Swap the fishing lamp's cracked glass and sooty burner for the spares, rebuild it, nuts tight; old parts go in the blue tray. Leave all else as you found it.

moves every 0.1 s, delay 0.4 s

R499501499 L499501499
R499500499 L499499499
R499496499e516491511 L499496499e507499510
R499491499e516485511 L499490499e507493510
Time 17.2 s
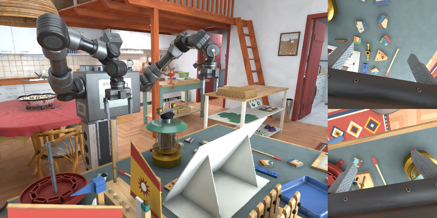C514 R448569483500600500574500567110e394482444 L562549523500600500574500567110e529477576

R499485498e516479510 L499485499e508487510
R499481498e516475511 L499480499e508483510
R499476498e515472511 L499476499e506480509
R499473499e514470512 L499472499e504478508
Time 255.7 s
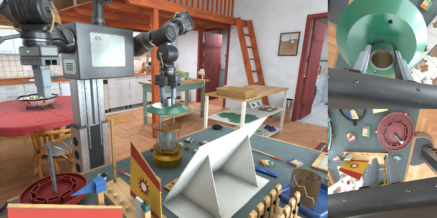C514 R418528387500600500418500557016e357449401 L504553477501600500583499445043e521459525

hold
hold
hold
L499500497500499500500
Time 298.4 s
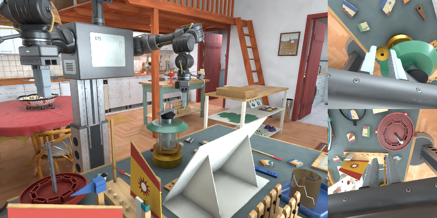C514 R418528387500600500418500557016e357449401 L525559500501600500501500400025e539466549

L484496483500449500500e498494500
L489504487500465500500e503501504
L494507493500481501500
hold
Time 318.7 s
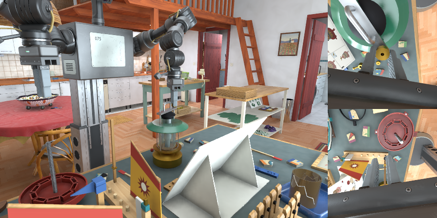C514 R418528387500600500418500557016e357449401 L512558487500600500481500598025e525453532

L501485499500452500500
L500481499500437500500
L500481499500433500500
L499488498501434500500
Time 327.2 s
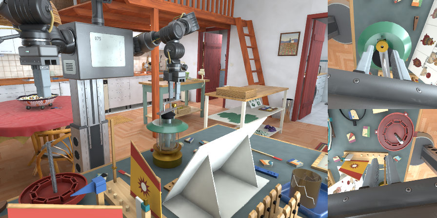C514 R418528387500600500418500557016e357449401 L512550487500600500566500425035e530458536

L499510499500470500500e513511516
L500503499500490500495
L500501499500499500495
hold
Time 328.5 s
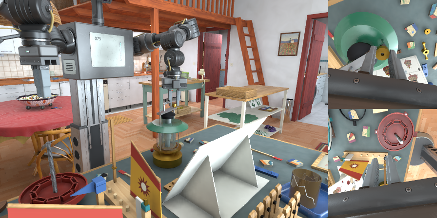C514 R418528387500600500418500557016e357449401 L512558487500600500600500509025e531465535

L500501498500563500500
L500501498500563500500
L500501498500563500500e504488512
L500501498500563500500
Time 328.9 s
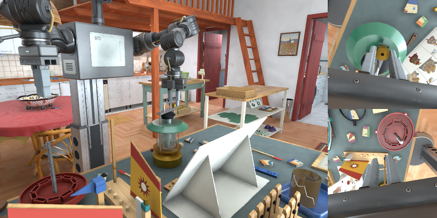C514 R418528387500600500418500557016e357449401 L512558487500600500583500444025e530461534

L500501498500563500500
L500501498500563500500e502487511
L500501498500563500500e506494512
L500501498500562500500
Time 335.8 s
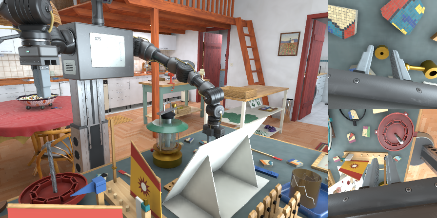C514 R418528387500600500418500557016e357449401 L566623504500600500568500427035e528520539

hold
hold
hold
hold
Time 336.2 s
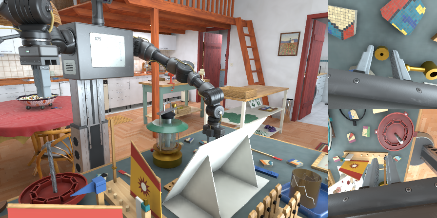C514 R418528387500600500418500557016e357449401 L567624504500600500568500427031e527521539

hold
hold
L498500500
hold
L498500500
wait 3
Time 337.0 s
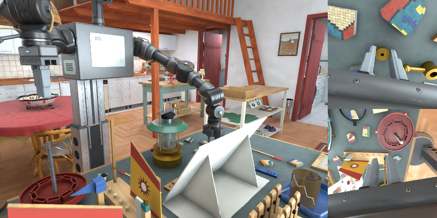C514 R418528387500600500418500557016e357449401 L567624504500600500568500427026e528521539

L499492499500500500504
L499480499
L499462500
L497449500e530462532
L494441497500498501500e526457530
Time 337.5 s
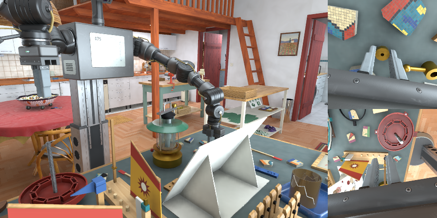C514 R418528387500600500418500557016e357449401 L566624504500600500568500427026e529520540

L489439494501497501500
L482440489501495501500
L476442484501494500500e511461513
L470446481500493500500e509456506
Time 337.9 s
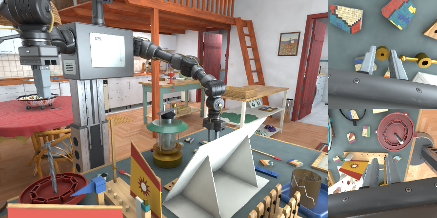C514 R418528387500600500418500557016e357449401 L566611504501600500568499427027e536511547

L466449479500492501500e504452502
L463453478500490501500e500455499
L460455476501489501500e496460494
L457458474501489501500e493461492
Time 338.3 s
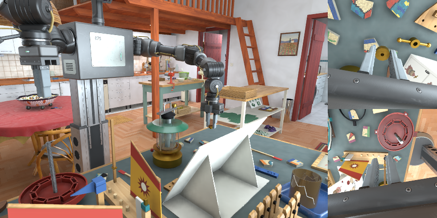C514 R418528387500600500418500557016e357449401 L561588501501600500572499431027e542495551

L456461472501489501500e491465491
L455463471500488500500e489465491
L454465471500488500500e487469489
L452467471500487500500e484468488
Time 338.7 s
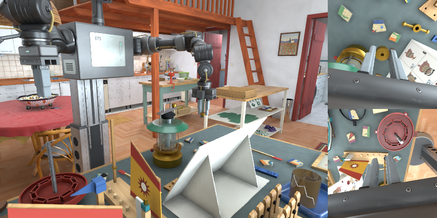C514 R418528387500600500418500557016e357449401 L548569494501600500580499440027e540478546

L452471470500487501500e484476487
L450474469500486501500e481477485
L450480468500486501500e479480484
L448488467500486500500
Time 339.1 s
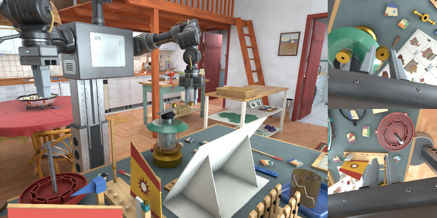C514 R418528387500600500418500557016e357449401 L530554484501600500589499454027e532464537

L450498469500487500500
L462511476500490500500
L479519485500494500500
L493517493
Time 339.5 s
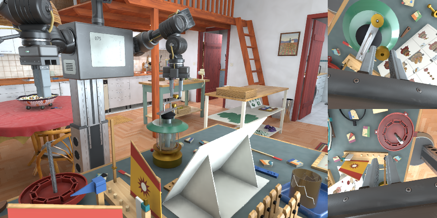C514 R418528387500600500418500557016e357449401 L511544473500600500596500470027e520455526

L500509497
hold
hold
hold
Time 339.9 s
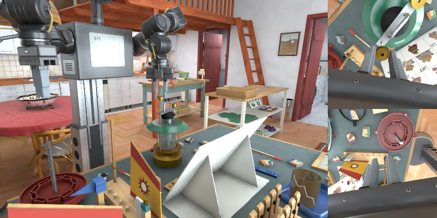C514 R417528387500600500418500557016e357449401 L496546464500600500599500484027e511457516

hold
hold
L504503498
L505503497
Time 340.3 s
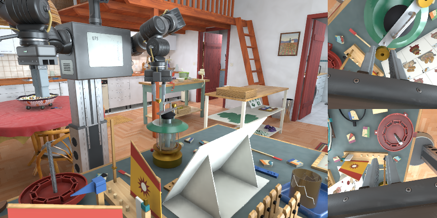C514 R417528387500600500418500557016e359448401 L495547464500600500599500484027e512459516

L505503497
hold
hold
hold
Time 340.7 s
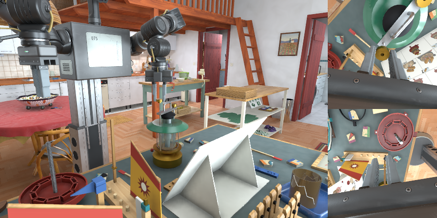C514 R418528387500600500418500557016e361448401 L495548464500600500599500484027e513459517

hold
L496508496
L493514495
L493518495
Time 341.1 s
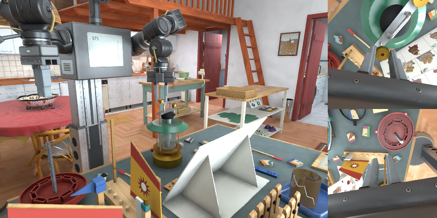C514 R418528387500600500418500557016e360448401 L497548464500600500599500484027e513460517

L495517495
L498514496
L499511498
L501507499
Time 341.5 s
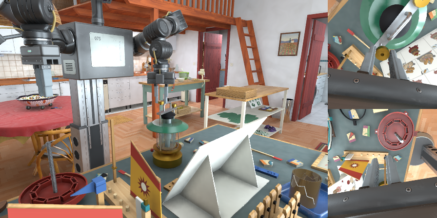C514 R419528387500600500418500557016e358449401 L497551464500600500599500484027e511461515

hold
L502506499501500501500
hold
hold
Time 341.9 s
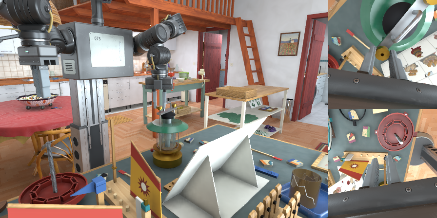C514 R417528387500600500418500557016e357449401 L495555463500600500599500484027e511464514

L502501499
L502498499
L502497498
hold
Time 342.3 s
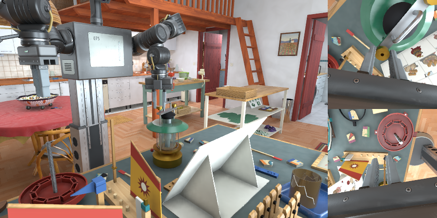C514 R417528387500600500418500557016e358449401 L495555463500600500599499484027e511465514

hold
hold
hold
hold
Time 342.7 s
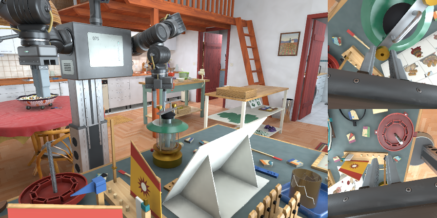C514 R417528387500600500418500557016e359449401 L495554463500600500599500484027e512464515

hold
L497501497
L495500497
hold
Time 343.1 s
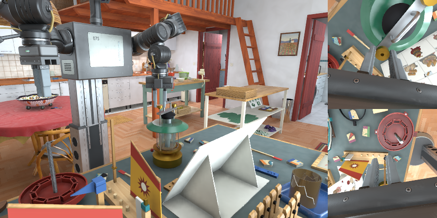C514 R418528387500600500418500557016e359448401 L496554463500600500599500484027e512464515

hold
hold
hold
hold
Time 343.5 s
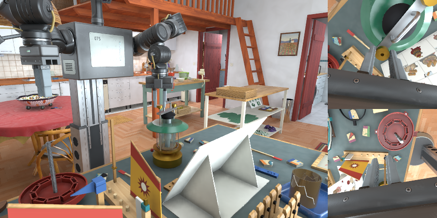C514 R418528387500600500418500557016e358449401 L495554463500600500599500484027e511464514

L503502498
L505502499
L505504499
L503507499
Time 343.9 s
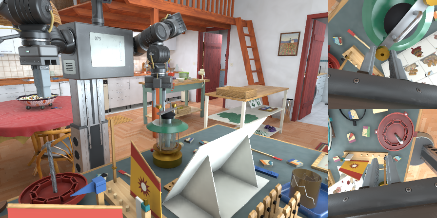C514 R418528387500600500418500557016e357449401 L495554463500600500599500484027e510464513

L502508498
L502508498
hold
hold
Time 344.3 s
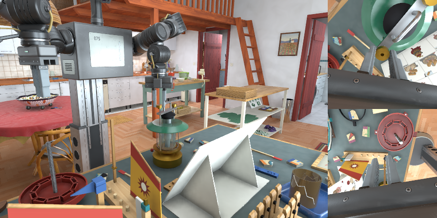C514 R417528387500600500418500557016e358449401 L495554463500600500599500484027e511464514

hold
hold
hold
L502502498e509494509
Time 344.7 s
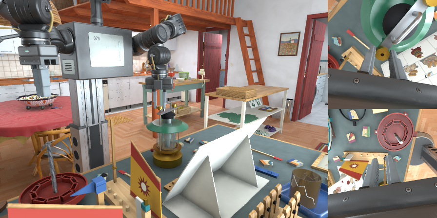C514 R417528387500600500418500557016e358449401 L495555464500600500599500484027e512465514

L502498498
hold
hold
L501501498
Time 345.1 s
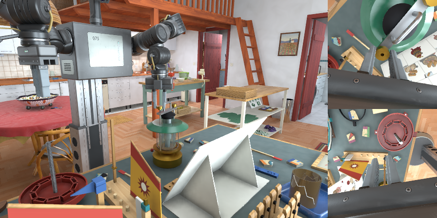C514 R417528387500600500418500557016e359449401 L495555464500600500599500484027e512465515

hold
hold
hold
hold
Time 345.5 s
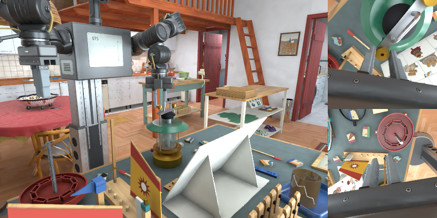C514 R418528387500600500418500557016e360448401 L496554464500600500599500484027e512464515

L499503496
L499505496
L498507497
L498506497
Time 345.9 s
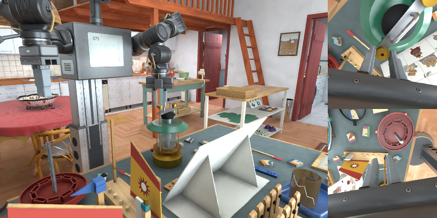C514 R418528387500600500418500557016e360448401 L496554464500600500599500484027e512463515

L499505497
hold
hold
hold
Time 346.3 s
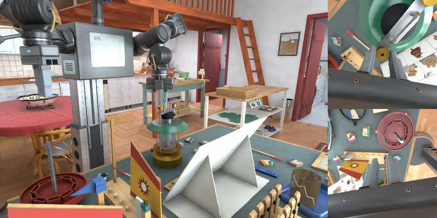C514 R418528387500600500418500557016e358449401 L496555464500600500599500484027e511464514

hold
L500503498
L500505498500504500500
L500505498500523500500
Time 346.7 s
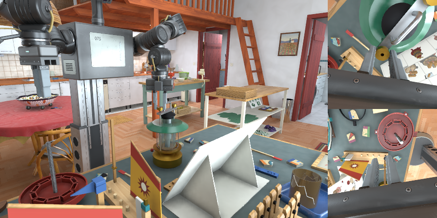C514 R418528387500600500418500557016e357449401 L496556463500600500599500484027e510465513

L500503498500545500500
L499502497500559500500e507484510
L499502497500562500500
L499502497500562500500
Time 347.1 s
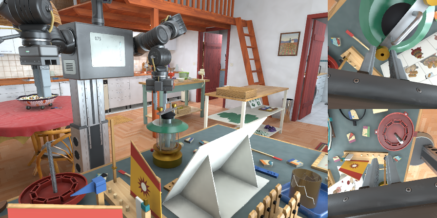C514 R418528387500600500418500557016e357449401 L496557463500600500599500483027e510465513

L499502497500562500500e505482510
L500502498500562500500e507486510
L500502498500562500500
L500502498500563500500e513495511
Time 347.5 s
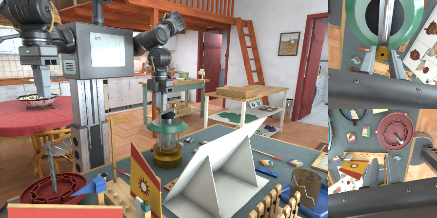C514 R418528387500600500418500557016e357449401 L496557463500600500566500425027e508461513

L500502498500563500500e515499511
L500502498500562500500e516499512
L500502498500562500500e515498512
L499502498500562500500e514497511
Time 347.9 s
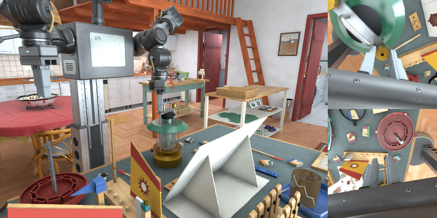C514 R418528387500600500418500557016e357449401 L496557463500600500490500401027e505456512

L499502497500563500500e515497512
L500502498500563500500e516498512
L500502498500563501500
L500502498500563501500e515497512
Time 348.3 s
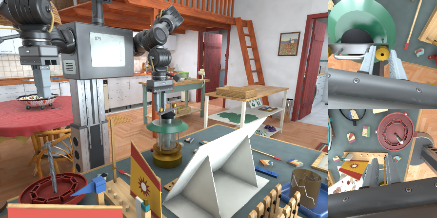C514 R418528387500600500418500557016e357449401 L496557463500600500420500440027e505456512

L500502498500563500500e516499512
L500502498500562500500e516499512
L500502498500562500500e514497511
L500502498500562500500e514497511
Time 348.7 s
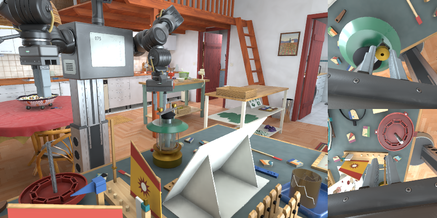C514 R418528387500600500418500557016e357449401 L496557463500600500402500518027e505456512

L500502498500563500500e513495511
L500502498501563500500
L500502498501559500500
L500502498500539500500
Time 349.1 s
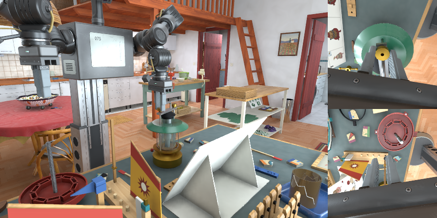C514 R418528387500600500418500557016e357449401 L496557463500600500447500585027e505456512

L500501498500518500500
hold
hold
hold
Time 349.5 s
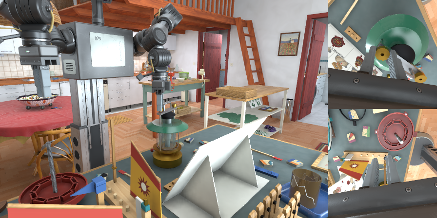C514 R418528387500600500418500557016e357449401 L496557463500600500526500597027e503454512

L500502497500500500510
L500502497501500500504
L500497497
L500489497
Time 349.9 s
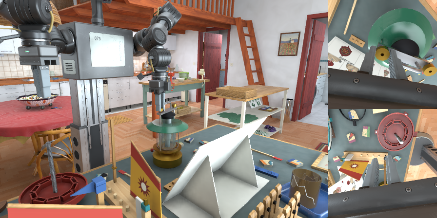C514 R418528387500600500418500557016e357449401 L496557463500600500541500591027e503453512

L500481498
L500479499
L500484499500487500504
L500492498500465500500
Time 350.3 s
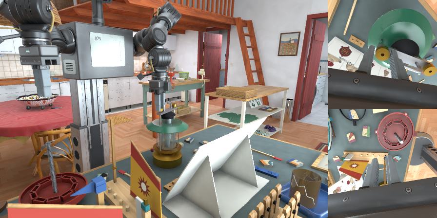C514 R418528387500600500418500557016e357449401 L496557463500600501541499591031e502453511

L500499497500446500500
L501502497500438500500
L502503497500437500500
L502502497500437500500
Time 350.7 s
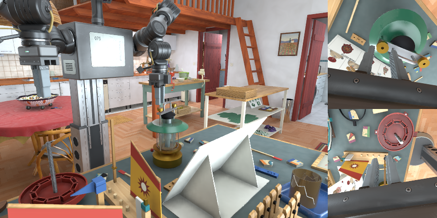C514 R418528387500600500418500557016e357449401 L495549463500600500532500595035e503448514

L502502498500437500500
L501502498501436500500
L501502498501437500500
L501502497500437500500
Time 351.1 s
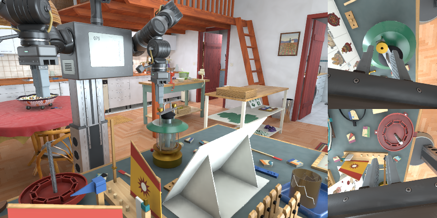C514 R417528387500600500418500557016e358449401 L495549463500600500463500593035e506452515

L501502497500437499500e513502510
L500502497500436499500
L499501497501437500500e509496509
L499502497500437500500e510497509
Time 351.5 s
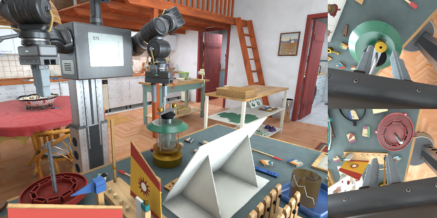C514 R418528387500600500418500557016e359449401 L495549463500600500406499535035e510458515

L499501497501437500500e510495510
L498502497501437500500e511496510
L498501496500437500500
L498501496500437499500e513498511
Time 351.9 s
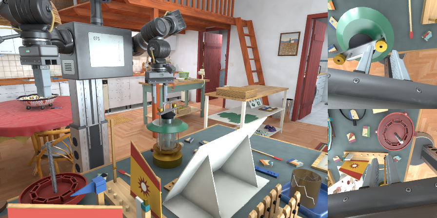C514 R418528387500600500418500557016e359449401 L495549463500600500412500453035e511461515

L498502497501437499500e514500512
L499501497501437500500e513496512
L499501497500436500500e515497513
L500501497500436500500e515497513
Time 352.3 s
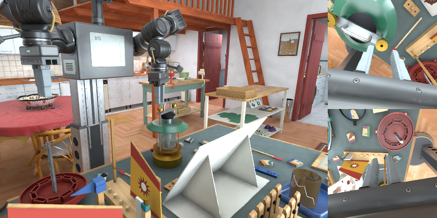C514 R418528387500600500418500557016e358449401 L495549463500600500475500403035e510460514

L500507498500436500500e516502512
L501515498500435500500e517510510
L502521498500434500500e518516509
L502523498501433500500e517516509
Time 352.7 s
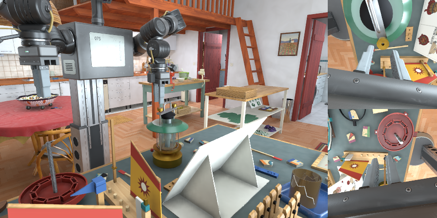C514 R418528387500600500418500557016e357449401 L495549463500600500555500417035e509460514

L502519498500446500495e515511509
L502511498500470500500e514506510
hold
L500510499501499502495
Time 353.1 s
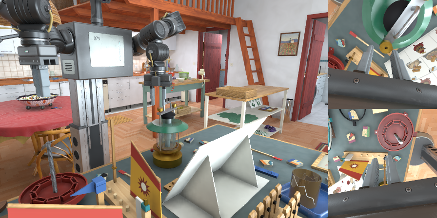C514 R417528387500600500418500557016e358449401 L494553463500600500599500487035e510463513

hold
R502502497 L498510497501501502495
hold
L496510497500501502495
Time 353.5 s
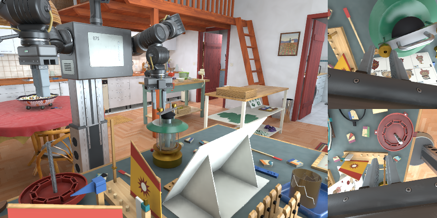C514 R417528387500600500418500557016e359449401 L495555463502600500593499536030e511466513

R499503496
L497510497500501502495
hold
R501502496 L498510497501501501495
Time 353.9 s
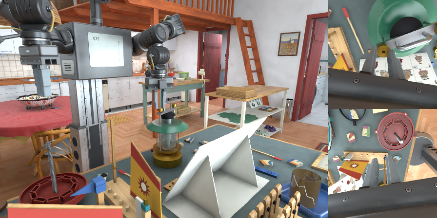C514 R418528387500600500418500557016e359449401 L496555463502600500593498537022e510466513

L498510497501501501500
L499510497501501501497
hold
L501510498500500500497
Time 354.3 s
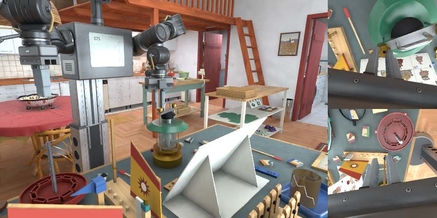C514 R418528387500600500418500557016e358449401 L495555463501600500593499537014e511466513

R503502497
hold
L503511499501514501500
L503511499501537501500
